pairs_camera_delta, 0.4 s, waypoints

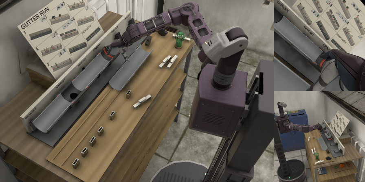R -103 -179 1482, -2 66 75, -88 -37 31, 81, tips 12 -16 100, 17 91 103, 3 95 103, -10 95 99, -24 92 83. Base. Camera 1116, 2 -66 -75

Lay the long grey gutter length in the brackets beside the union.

position x=+0 y=+1 z=-2 rotation rx=+0.2 ry=-0.1 rz=+0.1 thumb thumb_x=+0 thumb_y=-1 thumb_z=+0 index index_x=+0 index_y=+3 index_z=-2 middle middle_x=+0 middle_y=+0 middle_z=+0 ring ring_x=+0 ring_y=+0 ring_z=+0 little little_x=+1 little_y=+1 little_z=+0 | base forward=-8 left=-37 turn_left=+0.0
